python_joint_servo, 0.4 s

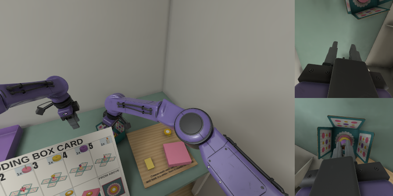R joints 100 -10 58 45 -37 -64 8, 627 110 86, 19 28 -94, 83 -56 0, 11. L joints 128 13 13 66 4 -74 -50, 629 266 148, 2 -6 -100, -97 -24 0, 35. Torso joints 710. Base. Camera 136 -13 640, 79 -12 -61, -15 -99 0
right.servo_j([1.745, -0.171, 1.009, 0.792, -0.653, -1.122, 0.138])
right.gripper.move(0.011)
left.servo_j([2.226, 0.233, 0.234, 1.148, 0.065, -1.295, -0.874])
left.gripper.move(0.035)
torso.move(0.710)
base.move(0.000, 0.000, 0.000)

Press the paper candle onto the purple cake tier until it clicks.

right.servo_j([1.676, -0.198, 0.987, 0.731, -0.670, -1.087, 0.101])
right.gripper.move(0.005)
left.servo_j([2.211, 0.231, 0.236, 1.127, 0.070, -1.306, -0.874])
